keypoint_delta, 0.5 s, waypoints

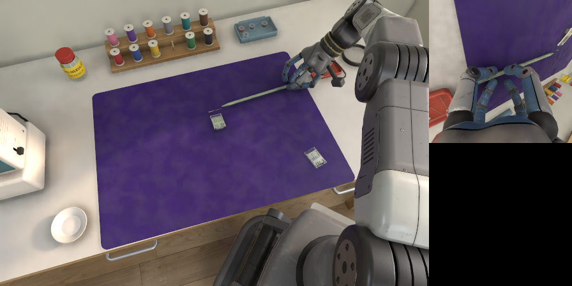R 193 595 501, -54 84 -10, -77 -45 45, 21, tips 0 -16 123, 17 0 123, 0 18 123, -17 0 123. Camera 617, -3 88 47, 100 4 0

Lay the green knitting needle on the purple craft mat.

R501501501489494506510506494t500503500i490500500m500491500r505500500
